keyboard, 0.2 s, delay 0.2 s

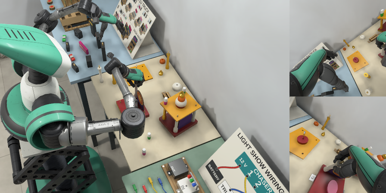R -46 1139 1026, 5 100 1, 92 -5 39, 6, tips 15 35 124, 24 56 125, 6 56 125, -10 43 56, -22 42 50. L -170 964 1207, 0 100 0, -92 0 -39, 96, tips 15 12 123, 21 -106 124, 4 -106 125, -13 -107 122, -28 -104 102. Base. Camera 1265, 0 77 64, 100 0 0

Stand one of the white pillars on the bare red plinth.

R> x6 thumb -1 -5 2 index 0 3 2 middle 1 1 1
